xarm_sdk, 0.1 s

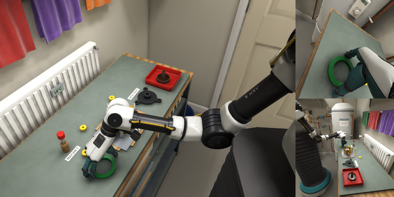R 511 -188 34, 0 0 -100, 64 76 0, 96, tips 15 -12 123, 24 106 124, 7 106 125, -10 40 66, -21 39 60. Base. Camera 336 234 756, 3 -74 -67, -100 -6 2
arm.set_servo_cartesian([510.8, -188.0, 34.5, -179.8, 0.1, 139.8])
arm.set_gripper_position(850)
arm.move_thumb(14.7, -11.9, 123.0)
arm.move_index(23.8, 106.0, 124.2)
arm.move_middle(6.6, 106.2, 125.1)
arm.move_ring(-9.8, 40.1, 65.9)
arm.move_little(-21.4, 38.9, 59.5)
base.move(0.0, 0.0, 0.0)

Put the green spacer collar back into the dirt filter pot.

arm.set_servo_cartesian([511.3, -187.9, 33.5, -179.8, 0.2, 139.9])
arm.move_thumb(14.7, -12.0, 122.9)
arm.move_index(23.1, 106.2, 124.0)
arm.move_middle(6.7, 106.4, 125.1)
arm.move_ring(-9.8, 40.1, 65.8)
arm.move_little(-20.8, 39.1, 58.9)
base.move(0.0, -0.2, 0.0)
